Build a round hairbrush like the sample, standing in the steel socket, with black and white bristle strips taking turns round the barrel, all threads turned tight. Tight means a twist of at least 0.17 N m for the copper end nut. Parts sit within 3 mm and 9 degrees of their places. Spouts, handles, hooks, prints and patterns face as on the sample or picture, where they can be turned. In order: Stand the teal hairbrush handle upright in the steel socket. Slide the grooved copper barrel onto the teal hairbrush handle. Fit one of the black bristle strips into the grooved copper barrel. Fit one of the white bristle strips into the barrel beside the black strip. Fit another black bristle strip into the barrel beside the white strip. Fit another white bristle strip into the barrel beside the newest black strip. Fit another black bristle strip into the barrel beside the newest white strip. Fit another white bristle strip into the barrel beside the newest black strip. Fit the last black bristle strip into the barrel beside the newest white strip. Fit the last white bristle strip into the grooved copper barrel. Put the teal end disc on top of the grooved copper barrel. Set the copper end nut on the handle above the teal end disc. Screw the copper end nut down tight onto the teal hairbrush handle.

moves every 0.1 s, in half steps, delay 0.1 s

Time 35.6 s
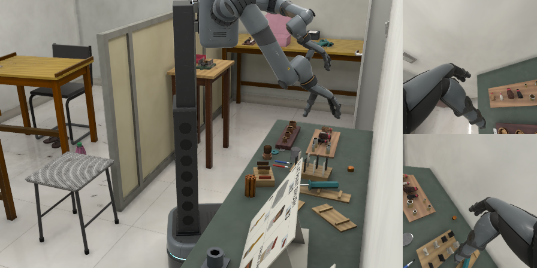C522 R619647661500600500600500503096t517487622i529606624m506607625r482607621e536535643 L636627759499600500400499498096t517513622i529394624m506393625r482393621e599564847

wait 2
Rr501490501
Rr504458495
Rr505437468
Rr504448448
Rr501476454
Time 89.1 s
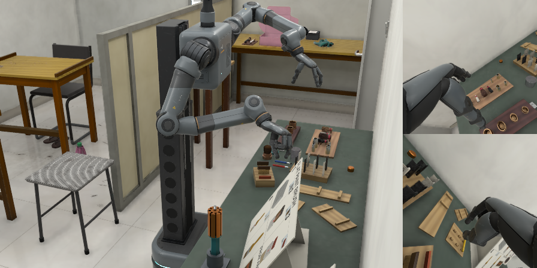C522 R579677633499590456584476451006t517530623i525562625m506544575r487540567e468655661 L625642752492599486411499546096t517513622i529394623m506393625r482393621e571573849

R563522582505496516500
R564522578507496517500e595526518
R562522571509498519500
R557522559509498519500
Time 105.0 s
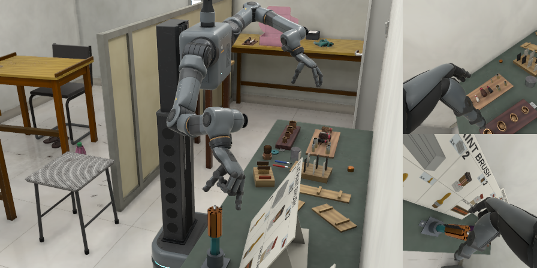C522 R515656525461588474573513432069t517487622i529602625m506544575r487540567e484638629 L625642752492599486411499546096t517513622i529394623m506393625r482393621e571573849

hold
R507502511t500505501i500496500
R516504524500498500500t500510502i499491500
R526508544t500511501i499490499
R537510557501496498500t500513501
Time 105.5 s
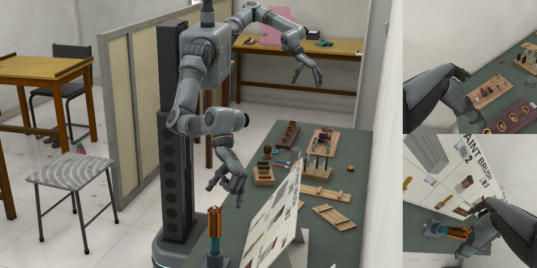C522 R518657530461588474573513433055t517496624i528592626m506544575r487540567e483642632 L625642752492599486411499546096t517513622i529394623m506393625r482393621e571573849

R539510558t500512500i499494499
R538510553501498498500t500512500i499490500
R544512561501496498500t500511500i499487501
R555514573501496498500t500511500i499488500
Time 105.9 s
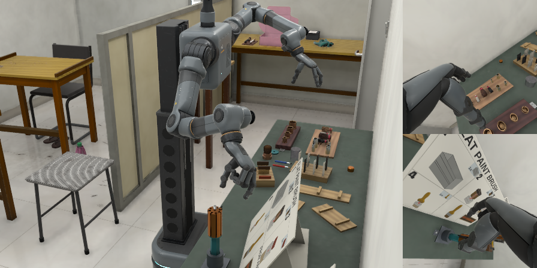C522 R526659541463589472575511435038t517509624i527583625m506544575r487540567e483646637 L625642752492599486411499546096t517513622i529394623m506393625r482393621e571574849

R560514579499496498500t500509500i499488500
R563514582499496498500t500507500i499487500
R565514582501496498500t500507500i499488500
R565514582501494498500t500509500i500494500
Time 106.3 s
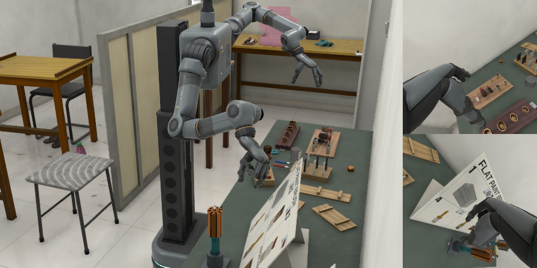C522 R542663561466589470578509438018t517520624i525566625m506544575r487540567e484654647 L625642752492599486411499546096t517513622i529394623m506393625r482393621e571574849

R565512581501494498500t500510500i500496500
R563512580501496498500t500502499i499495499
R565510581501496498500t500501500i500499500
R567510583501496498500t500501500i500499500
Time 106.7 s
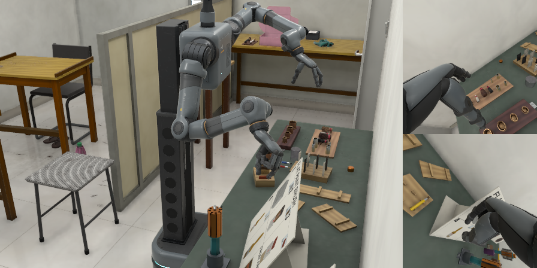C522 R556665579468589468580508441009t517527623i525561625m506544575r487540567e488658654 L625642752492599486411499546096t517513622i529394623m506393625r482393621e571574849

R567510583501494498500t500506499i500497499m500500499r500500499
R565508581499494496500t500502500i500501500m500501500r500501500
R565510581499494496500t500502500m500500501r500500501
R565510581m500500501r500500501
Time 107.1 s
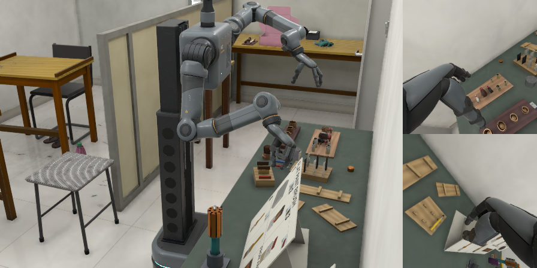C522 R571667597472590466583505444006t517530623i525561625m506544575r487541567e493661660 L625642752492599486411499546096t517513622i529394623m506393625r482393621e571574849

R561510575501496498500
R556510569501494498500
R547508558
R543510553501498498500
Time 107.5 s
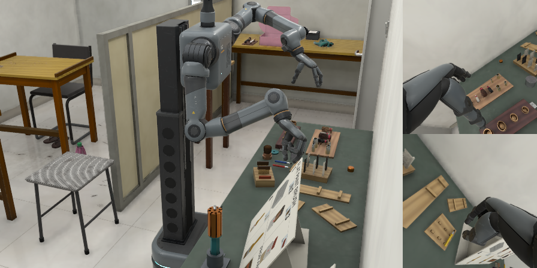C522 R583669612473590465584504446006t517530624i525562625m506544575r487540567e499662664 L625642752492599486411499546096t517513622i529394623m506393625r482393621e571573849

R548514561501496498500
R559516572499494498500e529502515
R564522578499494498500e527498494
R565526581501494498500e531496495
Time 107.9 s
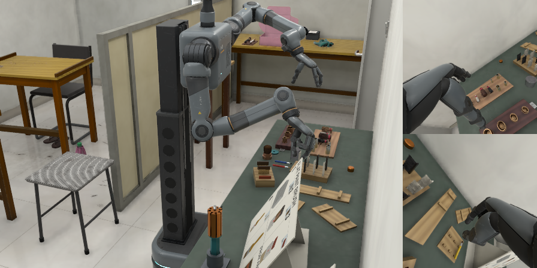C522 R596673628476590464586502449006t517530624i525562625m506544575r487540567e505663666 L625642752492599486411499546096t517513622i529394623m506393625r482393621e571574849

R563530576501496498500e536498507
R563534574501496496500e537494497
R559536568499496496500e535494496
R551534559499496498500e535492496
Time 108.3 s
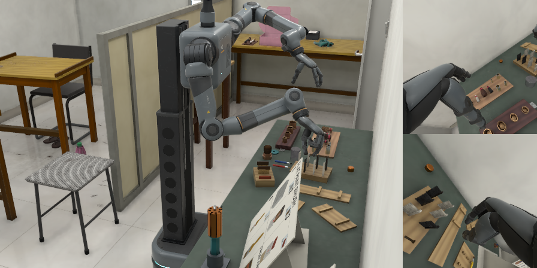C522 R610680644479590462588501452006t517530624i525562625m506544575r487540567e514662665 L625642752492599486411499546096t517513622i529394623m506393625r482393621e571574849

R537526543501496498500e527490487
R522516523e516492490
R510508509
hold
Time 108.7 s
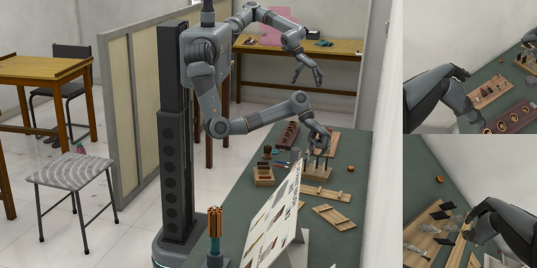C522 R616685650480590462589500453006t517530624i525562625m506544575r487540567e518660664 L625642752492599486411499546096t517513622i529394623m506393625r482393621e571573849

hold
hold
R500500500
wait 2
R500508500
R498518501
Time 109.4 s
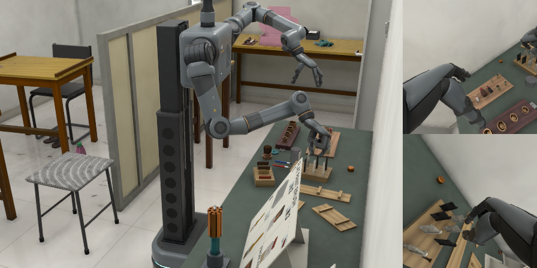C522 R616685650480591462589500454006t517530624i525562625m506544575r487540567e518660664 L625642752492599486411499546096t517513622i529394623m506393625r482393621e571573849

R498526501
R500530500
R500528500
R500522500
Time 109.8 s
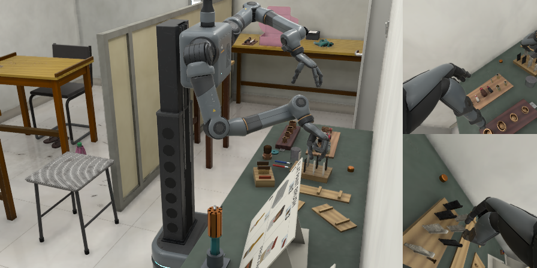C522 R616691650480590462589500453006t517530624i525562625m506544575r487540567e516661665 L625642752492599486411499546096t517513622i529394623m506393625r482393621e571573849

hold
R500502500
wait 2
Rt505503501i500495499
hold
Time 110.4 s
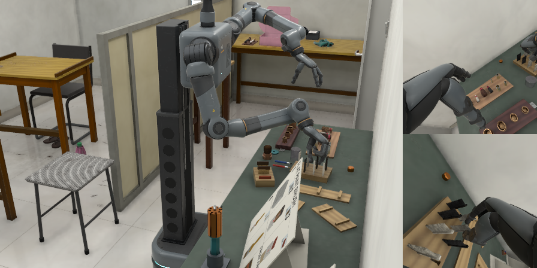C522 R616693650480591462589500454006t517530624i525562625m506544575r487540567e516661665 L625642752492599486411499546096t517513622i529394623m506393625r482393621e571573849

Rt505504500i500495498
Rt503506499i500495498
Rt502506499i500495498
Ri500495498
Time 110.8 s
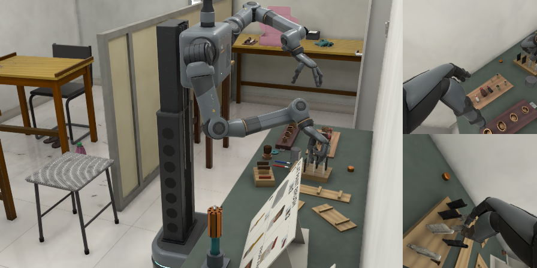C522 R616693650480591462589500454000t523536624i524555623m506544575r487540567e516661665 L625642752492599486411499546096t517513622i529394623m506393625r482393621e571573849

Rt500504500i500495498
Rt500506499
Rt500507498
Rt500508497
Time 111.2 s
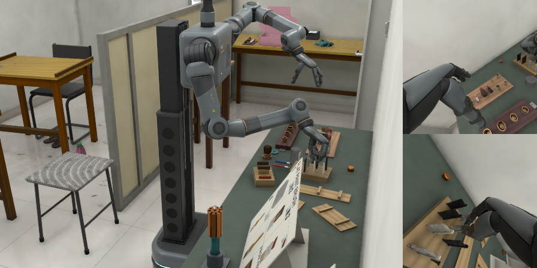C522 R616693650480591462589500454000t523538624i524554622m506544575r487540567e516661665 L625642752492599486411499546096t517513622i529394623m506393625r482393621e571573849

hold
Rt501508497
R500498500t501508497
R500488500
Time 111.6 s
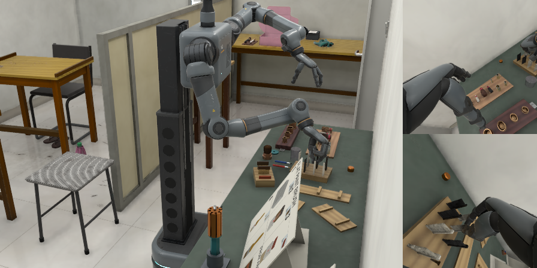C522 R616693650480591462589500453000t523539623i524554622m506544575r487540567e516661665 L625642752492599486411499546096t517513622i529394623m506393625r482393621e571573849

R500476500
R500462500
R500446500
R500430500
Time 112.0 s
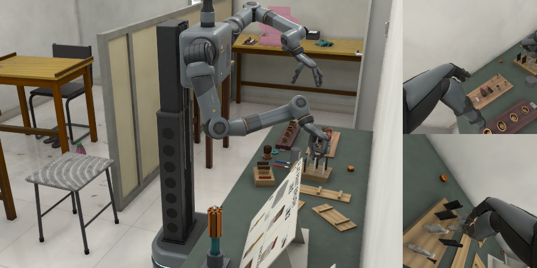C522 R616686650480591462589500454000t523540623i524555622m506544575r487540567e518660665 L625642752492599486411499546096t517513622i529394623m506393625r482393621e571573849

R500426500
R499440502
R498462499
R500480500
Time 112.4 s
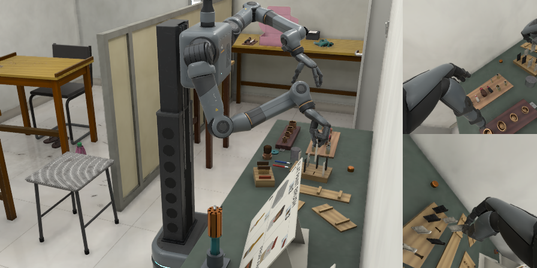C522 R616672650481591462589500454000t523540623i524555622m506544575r487540567e522659664 L625642752492599486411499546096t517513622i529394623m506393625r482393621e571573849

hold
R500500500
hold
R499500498
R491496489e491500487
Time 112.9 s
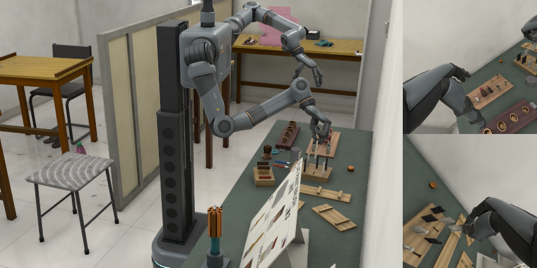C522 R616671650480591462589500454000t523540623i524555622m506544575r487540567e522659665 L625642752492599486411499546096t517513622i529394623m506393625r482393621e571573849

R482492476501502498500
R468488455501506496500
R453482435501510496500
R444478424499512498500
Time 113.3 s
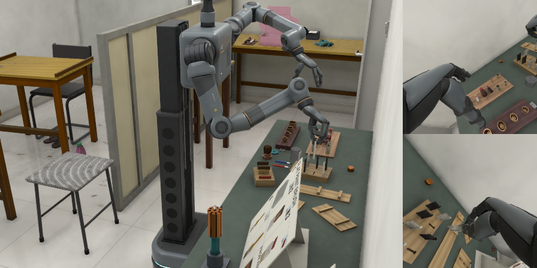C522 R612669645481591463588499452000t523540623i524555622m506544575r487540567e518659662 L625642752492599486411499546096t517513622i529394623m506393625r482393621e571574849

R440476417499512498500
R438476414499514498500
R438476414501516498500
R438476414501516498500e463494476
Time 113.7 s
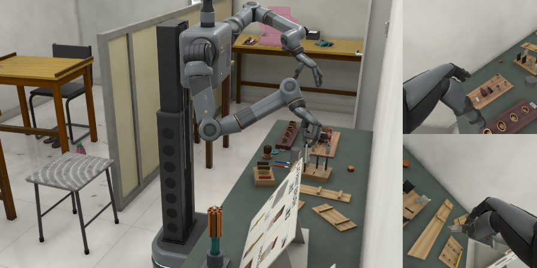C522 R597663625479591465582496442000t523540623i524555622m506544575r487540567e507660656 L625642752492599486411499546096t517513622i529394623m506393625r482393621e571574849

R440476417501516498500e466492475
R438476414500516500500
R440476415500518500500
R440474415500518500500
